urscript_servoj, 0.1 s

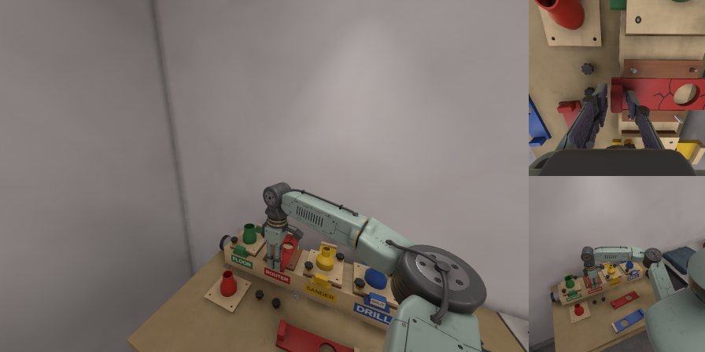R joints 22 106 -85 92 107 -95 -19, 703 229 112, 0 0 -100, 100 1 0, 31. Torso joints 595. Base. Camera 240 42 571, 85 43 -29, 45 -89 0
servoj([0.3924, 1.8587, -1.4753, 1.6127, 1.8667, -1.6529, -0.3336])
rq_move(189)
set_torso([0.595])
set_base([0.000, 0.000, 0.0000])

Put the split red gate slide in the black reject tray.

rq_move(231)
set_base([0.000, 0.000, -0.0001])
